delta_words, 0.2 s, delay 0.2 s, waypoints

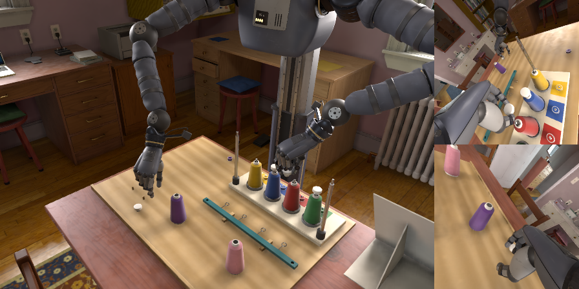R -204 679 839, 0 100 0, -28 0 -96, 23, tips 15 20 124, 15 73 125, 6 43 74, -10 40 66, -21 39 59. L 205 576 794, -1 100 0, 100 0 5, 10, tips 15 -30 124, 15 -65 125, 7 -45 63, -10 -42 56, -22 -42 51. Base. Camera 746, 0 52 85, 100 1 0

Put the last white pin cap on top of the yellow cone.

R left 54 down 11 near 39 cw 1 close 1t500500500i500500500m500500499r500500500l500500500 L right 26 up 1 near 5 tipaway 0 close 10t501486496i502513496m500500500r500500500l500500500 B500500500
